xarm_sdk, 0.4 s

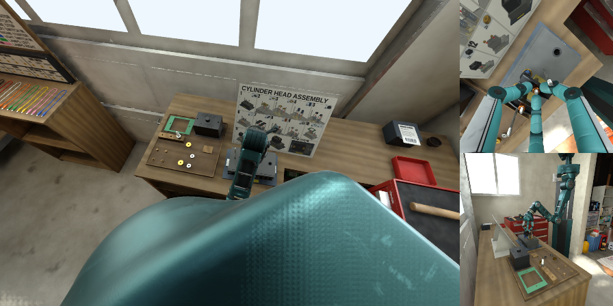R 287 -342 1004, -3 -12 -99, -74 67 -6, 16, tips 0 -17 152, 14 8 153, -13 8 152. Base. Head -39 61. Camera 80 -41 1650, 37 -30 -88, -63 -77 0
arm.set_servo_cartesian([287.3, -342.5, 1003.6, -176.6, -6.5, -132.9])
arm.set_gripper_position(91)
arm.move_thumb(0.0, -17.1, 152.3)
arm.move_index(13.9, 8.0, 152.6)
arm.move_middle(-13.4, 7.7, 151.6)
base.move(0.0, 0.0, 0.0)
head.move(-39.4, 61.3)

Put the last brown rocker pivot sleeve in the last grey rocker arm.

arm.set_servo_cartesian([287.3, -342.6, 1005.4, -176.6, -6.5, -132.9])
arm.set_gripper_position(126)
arm.move_thumb(0.0, -19.1, 152.3)
arm.move_index(16.5, 9.2, 152.6)
arm.move_middle(-18.4, 10.9, 152.3)
